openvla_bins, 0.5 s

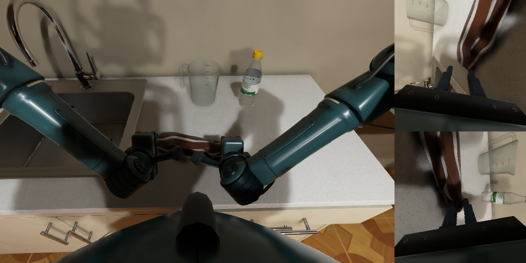R 83 49 549, 1 -22 97, 0 -97 -22, 16. L -126 36 550, 1 -23 97, 0 97 23, 36. Base. Head 0 48. Camera 1403, 0 -67 -74

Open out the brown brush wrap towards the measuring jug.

127 129 124 128 128 128 37 128 128 128 128 128 128 84 128 128 128 128 128
